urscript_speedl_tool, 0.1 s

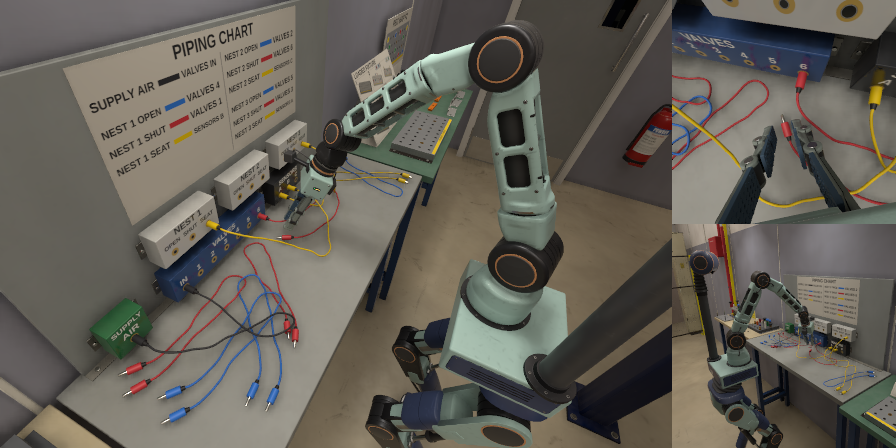R -74 618 688, -42 91 -3, -6 0 100, 25. Base. Camera 696, 5 67 74, 100 -8 0

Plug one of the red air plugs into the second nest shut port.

speedl(in_tool([0.000, 0.000, 0.000, 0.00, 0.00, 0.00]), a=5)
rq_move(208)
set_base([0.000, 0.000, 0.00])
